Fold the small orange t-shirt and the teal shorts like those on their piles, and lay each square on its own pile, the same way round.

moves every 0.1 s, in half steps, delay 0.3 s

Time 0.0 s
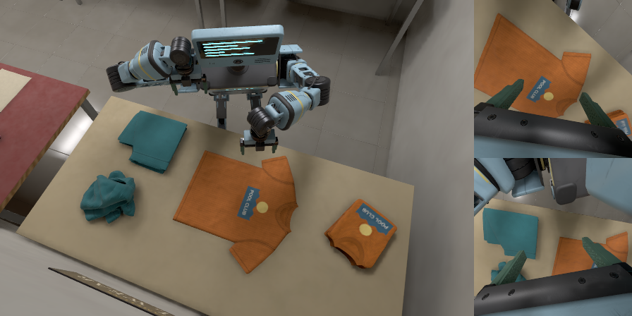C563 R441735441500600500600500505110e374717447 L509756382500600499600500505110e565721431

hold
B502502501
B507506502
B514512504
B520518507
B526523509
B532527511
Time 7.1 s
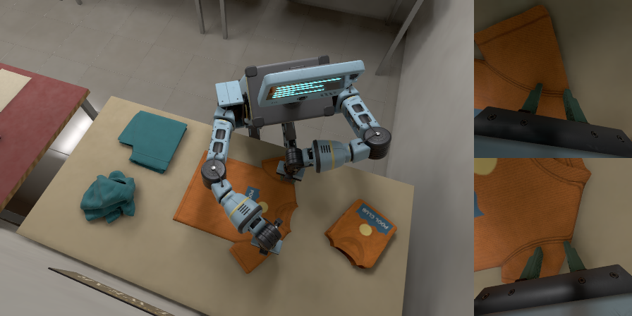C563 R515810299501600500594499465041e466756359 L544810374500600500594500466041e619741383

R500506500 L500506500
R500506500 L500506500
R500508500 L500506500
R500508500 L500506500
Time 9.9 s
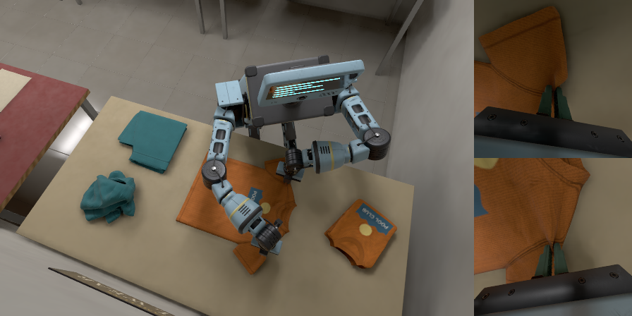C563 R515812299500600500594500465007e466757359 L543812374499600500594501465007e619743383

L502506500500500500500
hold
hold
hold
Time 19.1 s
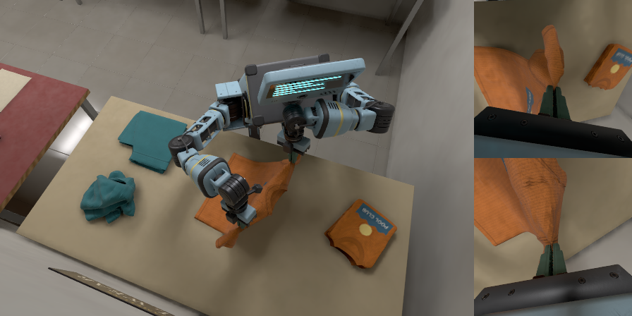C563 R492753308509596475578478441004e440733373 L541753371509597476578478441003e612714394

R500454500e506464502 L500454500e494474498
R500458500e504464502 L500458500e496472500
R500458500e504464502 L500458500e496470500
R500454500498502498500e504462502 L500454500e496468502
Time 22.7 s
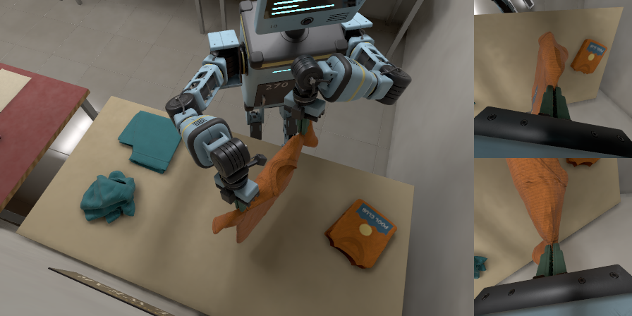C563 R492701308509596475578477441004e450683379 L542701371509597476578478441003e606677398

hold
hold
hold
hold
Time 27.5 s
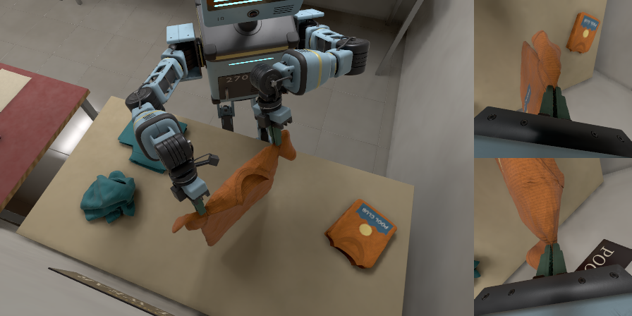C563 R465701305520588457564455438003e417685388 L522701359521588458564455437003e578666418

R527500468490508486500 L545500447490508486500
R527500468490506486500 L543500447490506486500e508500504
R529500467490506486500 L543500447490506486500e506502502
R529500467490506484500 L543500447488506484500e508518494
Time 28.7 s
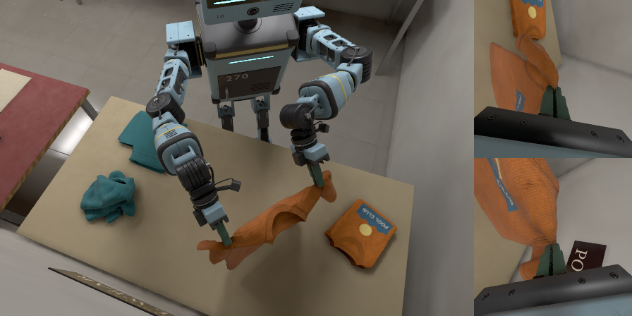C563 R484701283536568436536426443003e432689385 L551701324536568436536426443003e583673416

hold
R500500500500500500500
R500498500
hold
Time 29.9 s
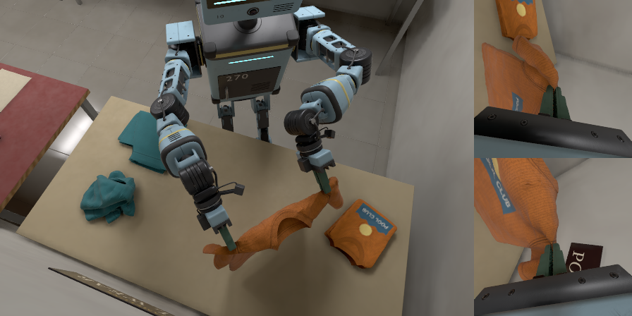C563 R486701281538564433532423444003e436690385 L555701320538564434532424444003e583675415

hold
hold
hold
hold
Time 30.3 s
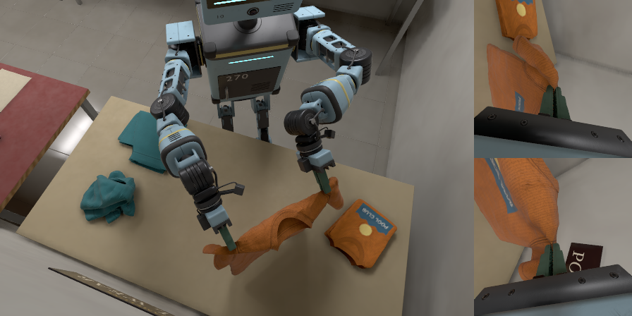C563 R486701281538564433532423444003e436690385 L555701320538564434532424444003e583675415

hold
hold
R496512504 L496514504
R492528510 L494530512
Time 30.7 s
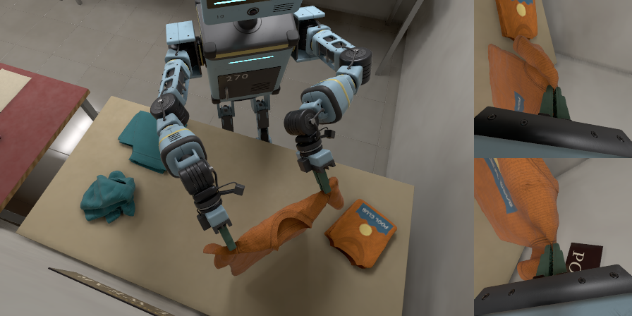C563 R486701281538564433532423444003e436690385 L555701320538564434532424444003e583675415

R484544520 L488546522500502500500e518508502
R479552530502500500500 L481552532502502502500
R473552540504500502500 L475552542504500502500
R473546546504500502500 L475548546504500502500
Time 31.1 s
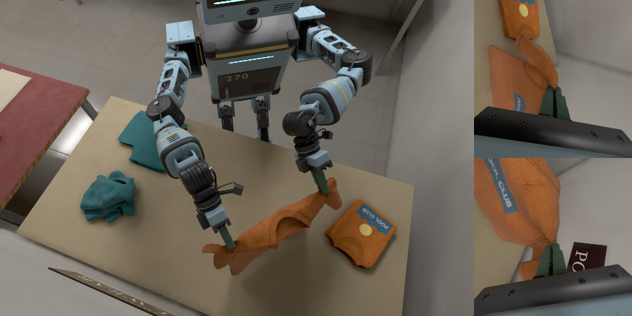C563 R485705283538564433532424444003e432692384 L554706322538564434532423444003e584676415

R473548548504500502500 L475548546504500502500
R473552546506500502500 L475550546504500502500
R473550544 L475550546504500502500
R475550544504500502500 L475550544504498502500e500510496
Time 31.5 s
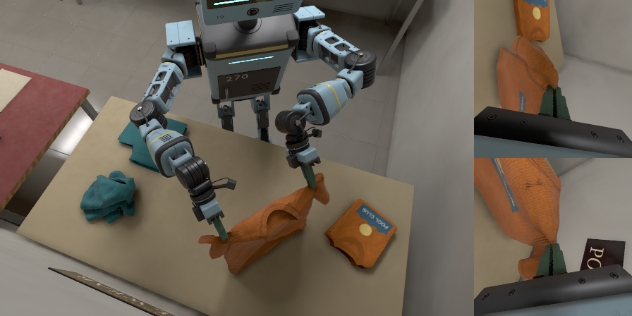C563 R480715291537566435533425443003e415700386 L549716330536566434533425442003e588678415

R475550544504500502500 L475552544504498502500e494510494
R473550542504500502500 L473550544504500500500
R473550542 L473550544504500500500
R475554544504500502500 L475554544504500502500
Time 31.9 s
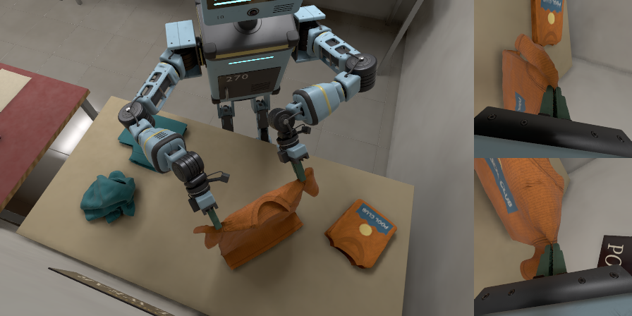C563 R474728302536569437534428440003e403706390 L543728341536569437535428440003e590681415

R475552544 L475552544504500502500
R475550542502500502500 L477550544
R473550542504500502500 L475550544502500502500
R473550542 L475550542504500502500e486518490
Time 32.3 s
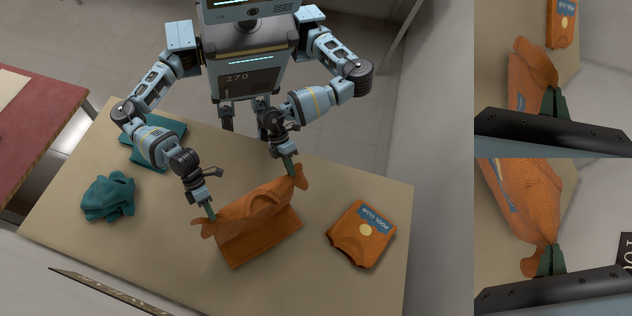C563 R468739312535571439535430438003e393711395 L537740351534571439535430439003e588685413

R475552544502500502500 L475552544
R475554544502500502500 L475552544504500500500
R475550542504500502500 L475550544
R475552542 L475550544502500502500
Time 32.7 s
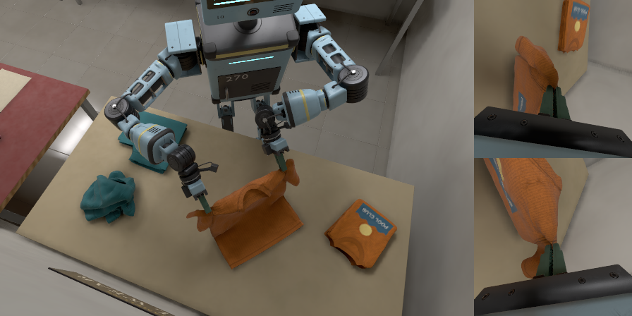C563 R462751322534573440536431437003e384715402 L531751361534573440536432437003e586690411

R475552542502500502500 L475552544502500502500
R473550544502500502500 L475552544504500502500
R473550544504500502500 L475550544
R475550542 L475550544e470528493
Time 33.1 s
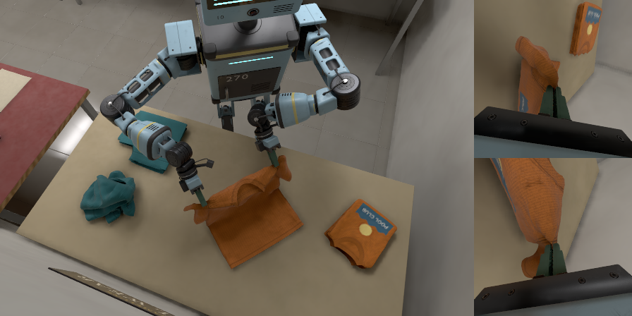C563 R457762332533574442537433436003e377719408 L525762371533574442537433436003e581697409

R477548540 L477546540502500500500
R479540536502500502500 L479540536504500502500
R482532526 L484532528
R490520518502502500500 L490520518
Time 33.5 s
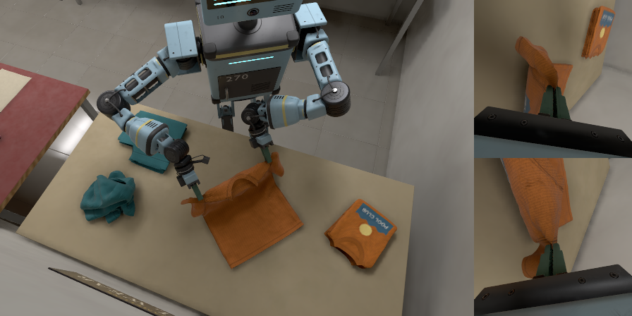C563 R451773342533576443538434434003e371721416 L520774381532575443538434435003e575704407

R496510510 L496510508
hold
L500500500
hold
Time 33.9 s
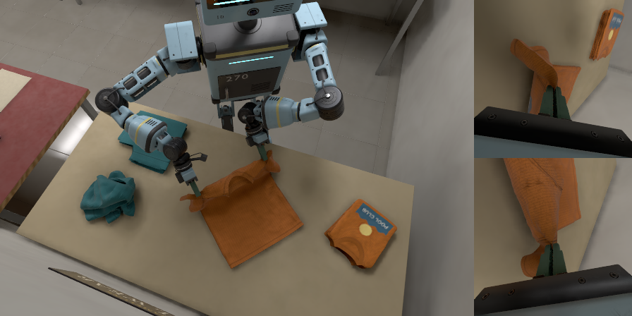C563 R448779347532576444538436433003e368722420 L517779386531577444538436434003e571710406

hold
hold
hold
hold
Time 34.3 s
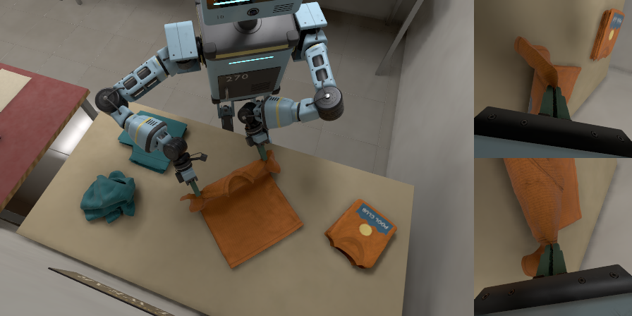C563 R448779347532577444538436433003e368722421 L517780387531577444538436434003e571710406

hold
hold
hold
hold
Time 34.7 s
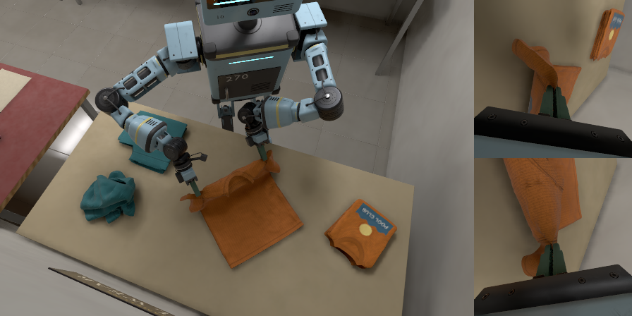C563 R448779347532577444538436433003e368722421 L517780387531577444538436434003e571710406

R496506506 L496506506
R490514512 L492512514
R486522520 L488520522
R484526526 L484524526
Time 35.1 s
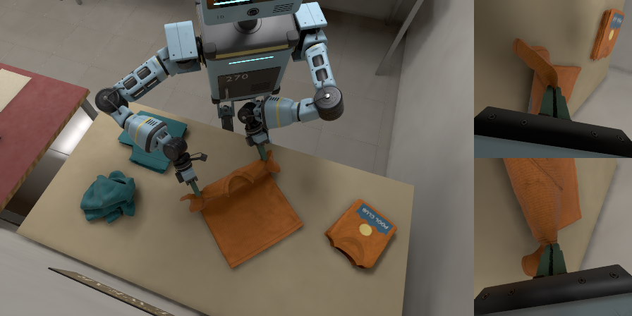C563 R448779347532576444538436433003e368722421 L517780387531577444538436434003e571710406

R482530528500500502500 L483528530
R482528528 L483528530500500498500
R482530528 L484528528
R482532528 L484530528
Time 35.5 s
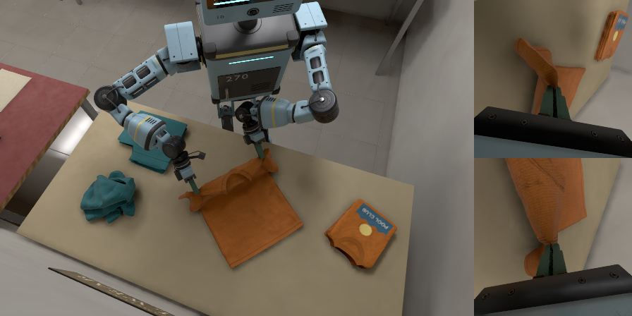C563 R445785352532577444538436433003e366722424 L513784392531577444538436434003e567714406

R484530526 L484530528
R484530526 L484530528e474520504
R482532526 L484530528
R482532526 L484532526
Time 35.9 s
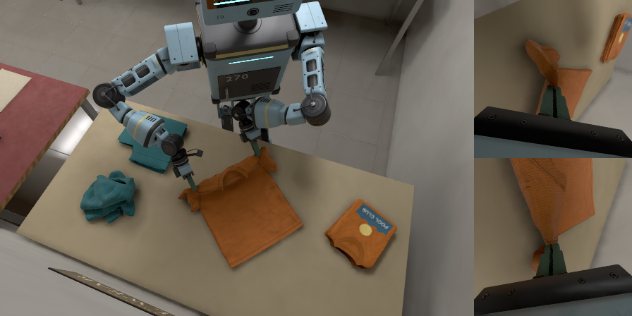C563 R441791359532577444538436433003e363723428 L510791398532576444538435434003e561720407

R484532526 L484532526502500500500
R484530526 L484532526
R484532526 L484532526
R484532526 L486530526
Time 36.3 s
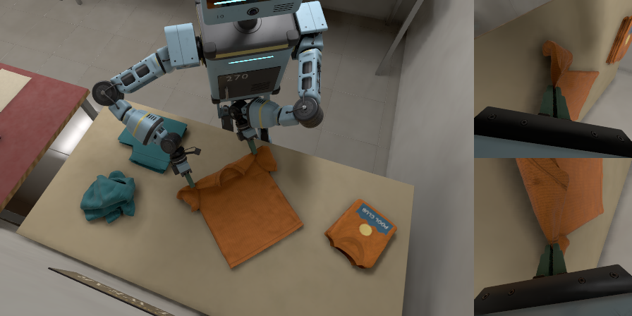C563 R438797364532577444538436433003e362723432 L507797403532576444538435434003e556725408

R486526522 L488524522
R490520516e494518522 L490520518
R490518514e495528532 L492518516
R490516514e496524528 L492514514
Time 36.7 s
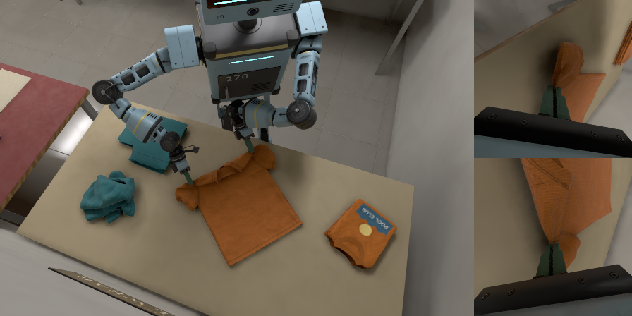C563 R434805371532577444538436433003e360723435 L503805410532577444538436433003e551732410

R492508508e496514522 L494508508
R496506506 L498506506
hold
L500500500
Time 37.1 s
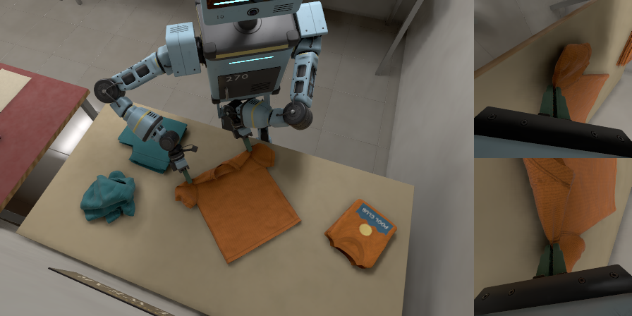C563 R433808374532577444538436433003e359728441 L501808413532577444538436433003e548735412

hold
hold
hold
hold
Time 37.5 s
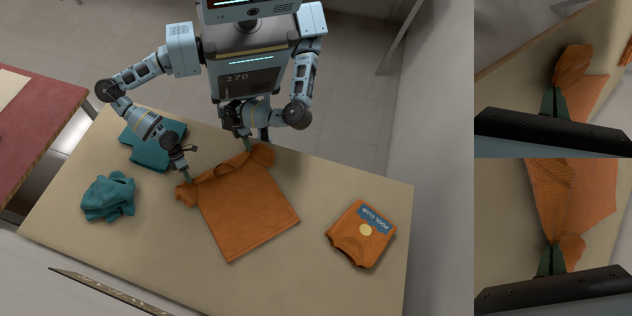C563 R432809374532577444538436433003e359729442 L501808413532577444538436433003e547736412

hold
hold
R500498500500500500512 L500498502500500500513
R500494502500500500529 L500494502500500500529
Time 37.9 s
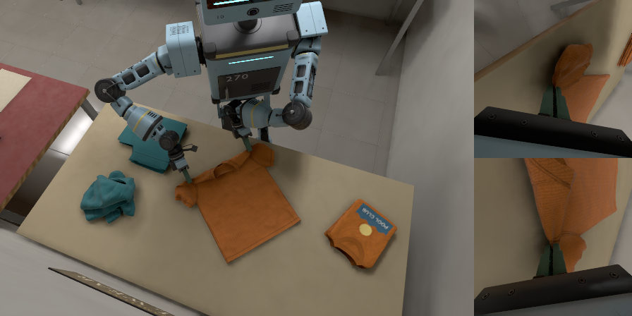C563 R432809374532577444538436433003e359729442 L501808413532577444538436433003e547736412

R500492504 L498492502
R500492504 L498492502
hold
hold
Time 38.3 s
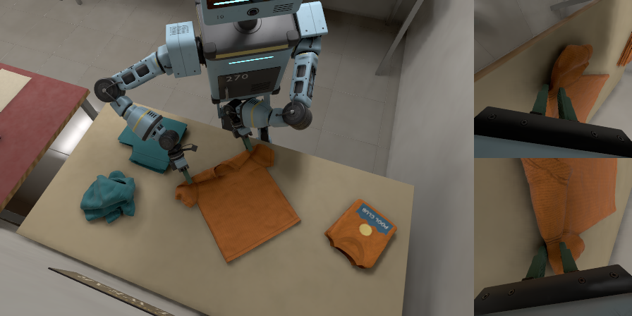C563 R432808374532577444538436433032e359728442 L501808414532577444538436433026e547736412

hold
hold
hold
hold
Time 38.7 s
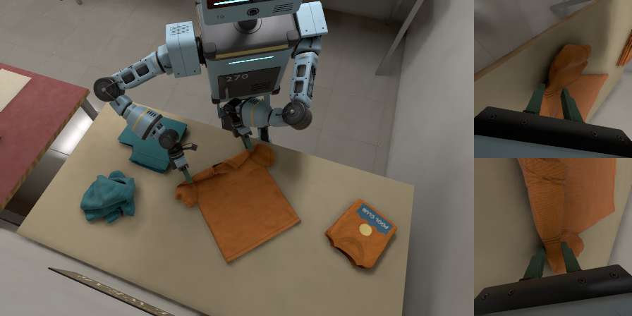C563 R432807375532577444538436433032e359727442 L501807414532577444538436433032e547735412

hold
R492496510500500500503e494500518 L494496510498500500503
R484490522500502500508e489494532 L486492522500500500508
R481478532502502502500e486468522 L483480532502500502500
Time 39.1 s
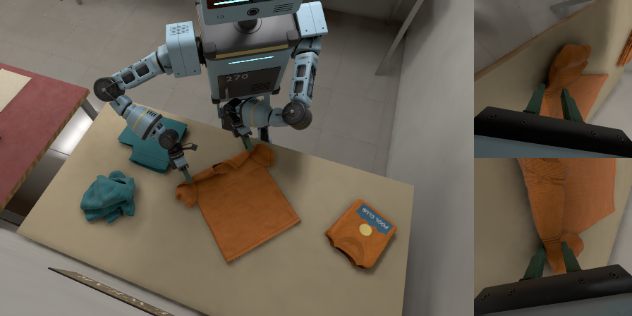C563 R432807375532577444538436433032e359727442 L501807414532577444538436433032e547735412

R481464532506500504500 L483466534506500504500
R484454526514500508500 L484454528514500508500
R488448520522500512500 L488448520522500514500e524474486
R492446516522500512500 L492446512522500514500e526460482
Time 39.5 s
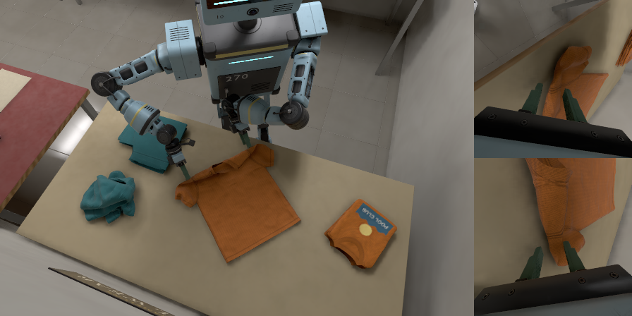C563 R430804379531577445538437433040e357724447 L498805418531577445538436433040e545736412

R494450514520498510500 L494450510520500510500e518452482
R496462510516498508500 L496462508514500508500e512458486
R498474506510500506500 L496474506508500506500e508468492
R500486502 L498486502504500502500e502482496
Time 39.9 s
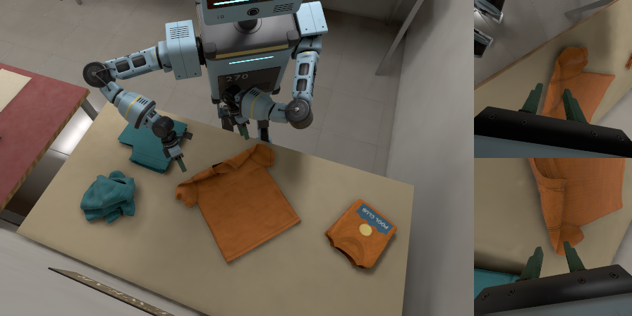C563 R427793384525586456542449425040e355711446 L496793423524586456543450425040e548730410

hold
hold
hold
R506500494504500502497 L500500490504500502497
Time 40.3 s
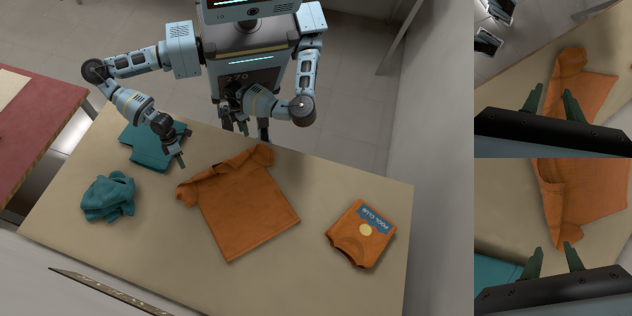C563 R426787385521590463544457421040e355708445 L495787424521590462545457422040e550723408

R514500486508500504494 L502500480508500504494
R524502478510500506500 L503502466510500506500
R528504476514500508496 L503504458514500508496
R532504473516500510500 L503504454516500510500
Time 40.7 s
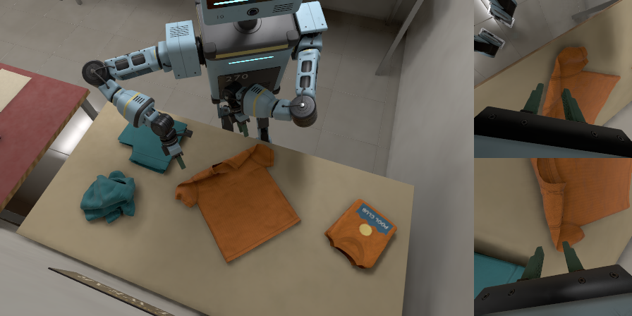C563 R427787384520591465545459420034e355710445 L495787423520591465545459421034e551723408

R534506471516500510495 L503506456516500510495
R534508473518500510500 L503508458516500510500
R532510473518500512495 L503510458518500512495
R532512475520500512500 L503510456520500512500
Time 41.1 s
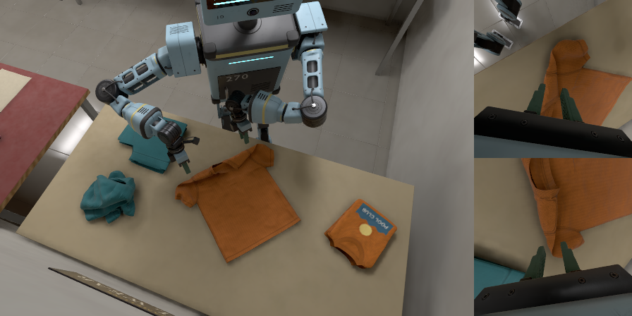C563 R433788379515596475547471417026e361730438 L496788414514596475547471417025e560723407

R534512475520500512495 L503512458520500512495
R534514475516500510500 L503516460518500510500
R532520477514500508495 L503520462514500510495
R530526479514500508500 L501526464512500508500e508510504
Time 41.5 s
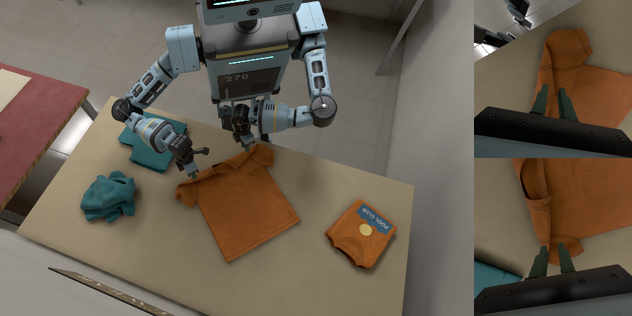C563 R440790373507599489549487414016e374744426 L496790404507599489549487414015e568724408

R530528481512500508497 L501530466512500508497
R528532484512500508500 L501532468512500508500
R526536486512500508495 L503534470512500508495
R518538488514500508500 L500538478514500508500
